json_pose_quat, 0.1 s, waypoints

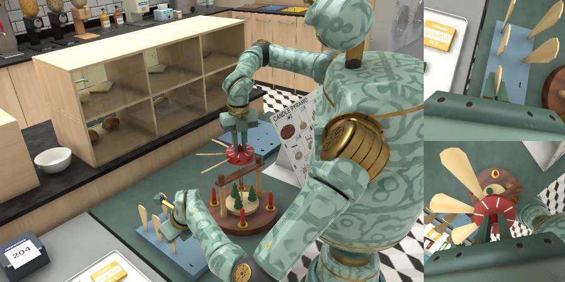R 361 -98 267, 1 -1 -100, -88 -48 0, 17. L 521 158 83, 44 -25 -86, -49 -87 0, 2. Base. Camera 129 901 853, 27 -84 -48, -96 -27 -7
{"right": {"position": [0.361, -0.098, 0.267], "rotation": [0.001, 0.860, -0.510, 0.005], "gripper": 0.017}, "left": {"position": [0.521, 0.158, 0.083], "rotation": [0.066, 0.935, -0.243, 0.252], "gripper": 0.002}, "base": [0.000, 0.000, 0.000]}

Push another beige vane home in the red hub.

{"right": {"position": [0.361, -0.099, 0.268], "rotation": [0.001, 0.844, -0.536, 0.005], "gripper": 0.000}, "left": {"position": [0.520, 0.158, 0.100], "gripper": 0.000}, "base": [0.000, 0.000, 0.001]}
